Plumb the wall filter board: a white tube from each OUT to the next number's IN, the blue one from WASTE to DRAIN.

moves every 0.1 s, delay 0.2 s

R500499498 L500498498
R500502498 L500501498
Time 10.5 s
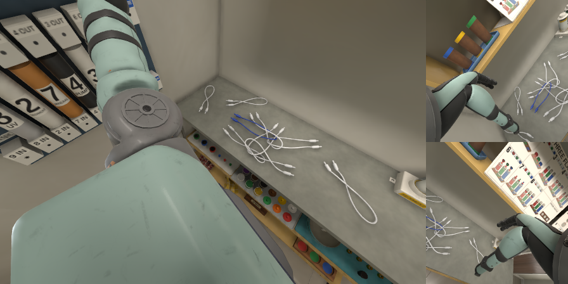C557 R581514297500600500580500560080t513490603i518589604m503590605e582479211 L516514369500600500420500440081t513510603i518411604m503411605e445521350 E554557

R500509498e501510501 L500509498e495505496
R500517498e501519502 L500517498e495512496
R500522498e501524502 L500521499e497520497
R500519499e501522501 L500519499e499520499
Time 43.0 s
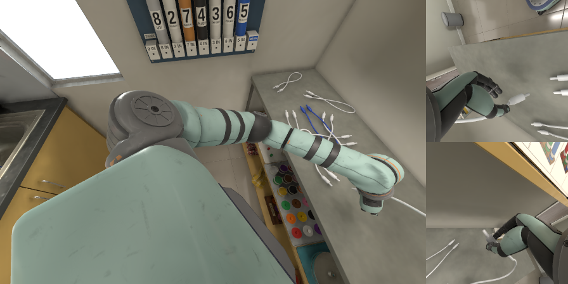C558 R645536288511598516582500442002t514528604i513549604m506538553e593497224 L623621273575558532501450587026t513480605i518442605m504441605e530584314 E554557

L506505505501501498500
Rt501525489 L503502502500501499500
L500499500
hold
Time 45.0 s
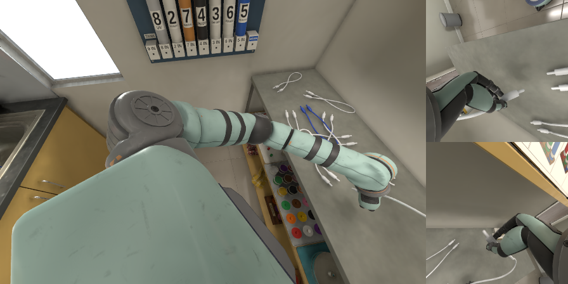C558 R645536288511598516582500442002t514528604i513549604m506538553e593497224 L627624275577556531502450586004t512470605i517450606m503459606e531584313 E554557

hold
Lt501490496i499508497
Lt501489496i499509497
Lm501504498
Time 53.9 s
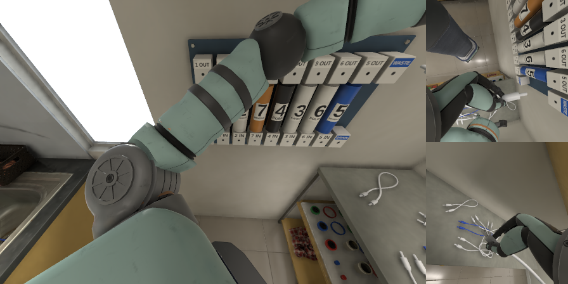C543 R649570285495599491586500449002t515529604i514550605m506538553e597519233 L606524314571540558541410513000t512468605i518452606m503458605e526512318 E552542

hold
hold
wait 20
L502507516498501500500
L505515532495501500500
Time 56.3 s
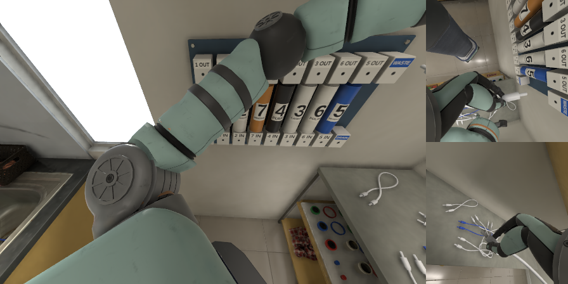C543 R649570285495599491586500449002t514529604i514550605m506538553e597519233 L606524314571540558541410513000t512468605i518452606m503458605e526512318 E552542

L506519538494501500500
L506518538495502500500
L504513533496501500500
L502508525497500499500
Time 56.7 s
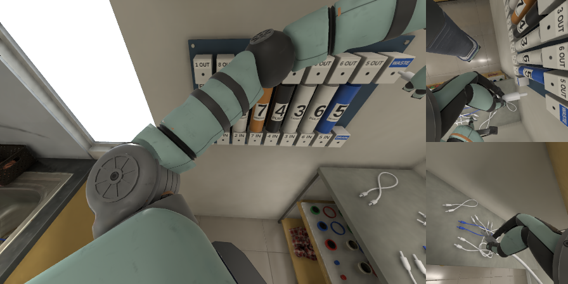C543 R649570285495599491586500449002t514529604i514550605m506538553e597519233 L608530326572544554541411518000t512468605i518452606m503458605e526518324 E552542

L501503518
L500499514
L499498509
L499499504
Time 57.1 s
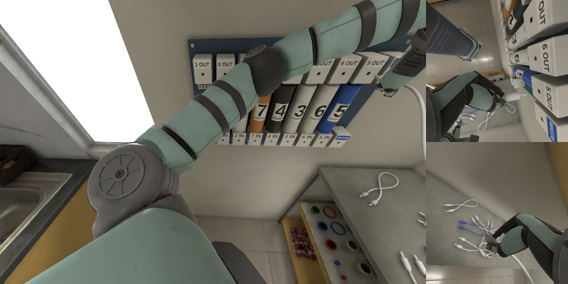C543 R649570285495599491586500449002t514529604i514550605m506538553e597519233 L610535338573546551541411521000t512468605i518452606m503458605e525524326 E552542

L499499502
hold
hold
hold
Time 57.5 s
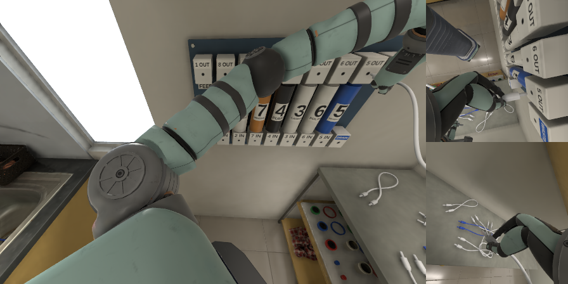C543 R649570285495599491586500449002t514529604i514550605m506538553e597519233 L611535341573546551541411521000t512468605i518452606m503458605e525524327 E552542

hold
hold
L498498499
hold
L498498499
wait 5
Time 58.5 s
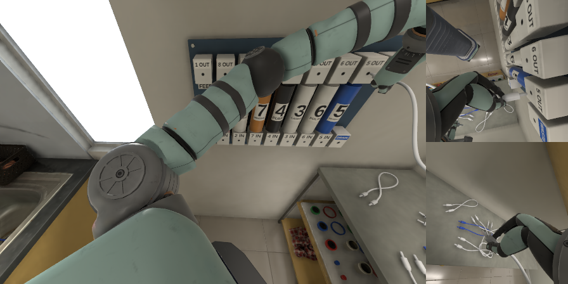C543 R649570285495599491586500449002t514529604i514550605m506538553e597519233 L610534341573546551541411521000t512468605i518452606m503458605e525524327 E552542

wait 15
L500500501
L501502504
L500501505
L499499504
L498498503499501500500
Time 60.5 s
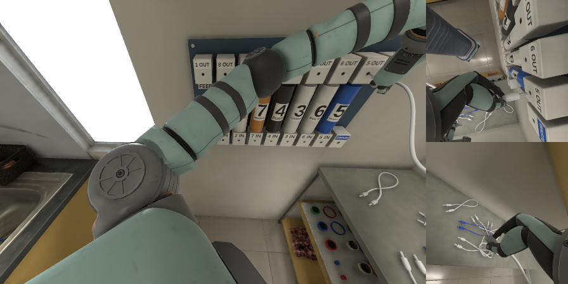C543 R649570285495599491586500449002t514529604i514550605m506538553e597519233 L611535343573546551541411521000t512468605i518452606m503458605e526525327 E552542

L498498503
L498498503499500500500
L498498502499500500500
L498498501
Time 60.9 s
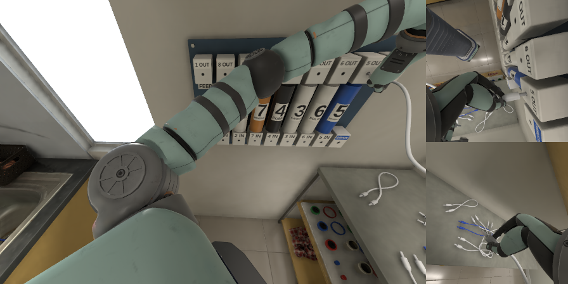C543 R649570285495599491586500449002t514529604i514550605m506538553e597519233 L611535344573547550541412522000t512468605i518452606m503458605e525525327 E552542

L499498501
hold
hold
hold
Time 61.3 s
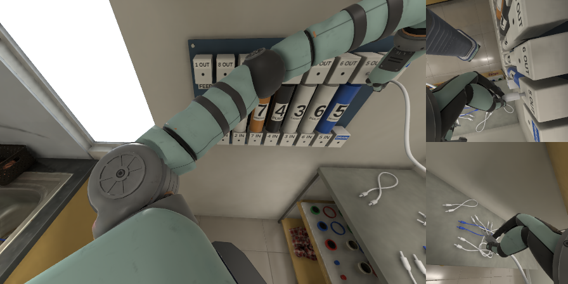C543 R649570285495599491586500449002t514529604i514550605m506538553e597519233 L611535345573547550542412522000t512467605i518452606m503458605e526525327 E552542

hold
hold
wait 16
L498499505499501500500
L498499510499502500500t504469483i498522489m502511494
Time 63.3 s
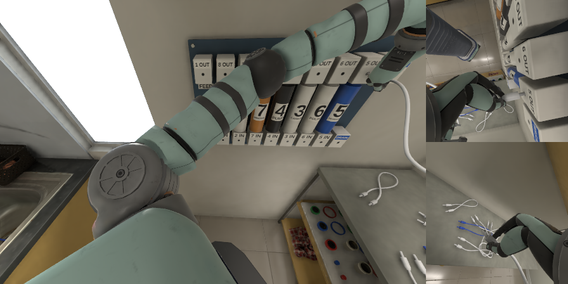C543 R649570285495599491586500449002t514529604i514550605m506538553e597519233 L611535345573547550542412522000t512467605i518452606m503458605e526524327 E552542

L498499512t508456468i497532480m502516490
L499500512t510454462i497534476m503518488
L499500513t510454462i498535476
L498500515
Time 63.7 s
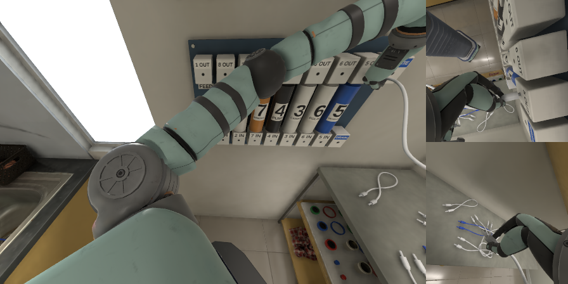C543 R649570285495599491586500449002t514529604i514550605m506538553e597519234 L612535348574548547542412522000t512466604i517451606m503460604e526525328 E552542

L498500516
L498501517
L498501517
hold
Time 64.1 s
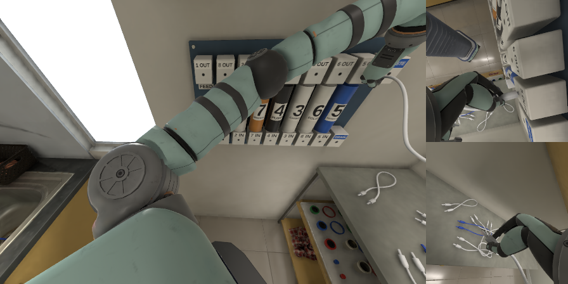C542 R649570286495600492586500449002t514529604i514550605m506538553e597519236 L612534351574548547542412522000t511465604i517450606m503460605e527525329 E552542

L500501515
hold
hold
L500500513
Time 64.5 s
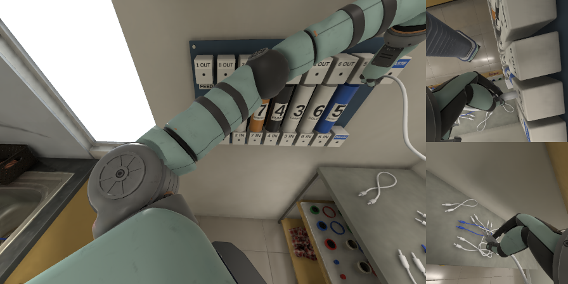C542 R649570286495600491586500449002t514529604i514550605m506538553e597520236 L612534351574548547542412523000t511464603i517450606m503459605e527524328 E552542

hold
hold
hold
hold
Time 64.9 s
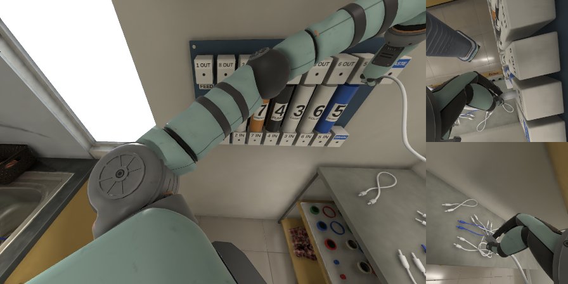C542 R649570286495600492586500449002t514529604i514550605m506538553e597520236 L612534352574548547542412523000t511462603i517448606m503460604e528524327 E552542

hold
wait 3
R494510507 L499500506
R488521509 L498499501
R487522509 L498498500
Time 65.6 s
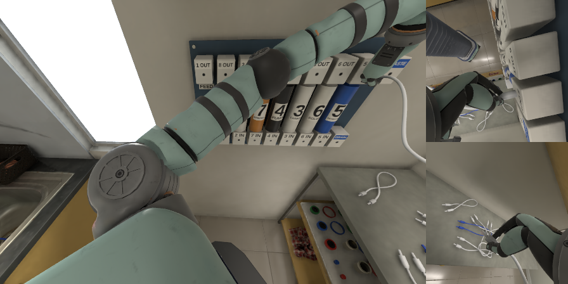C542 R649571286495600492586500449002t514529604i514550605m506538553e597520236 L612534351574548547542412523000t511462603i517448607m503460604e528524327 E552542

R488518505 L498498498501500500500t510459466i498536477
R491511501 Lt507468478i498529484m501509494
R494505500t501522491i503480491 Lt503494496i500510495m500494499
R496502499t499515495i501487495 Lt501515502i500495499m500483501
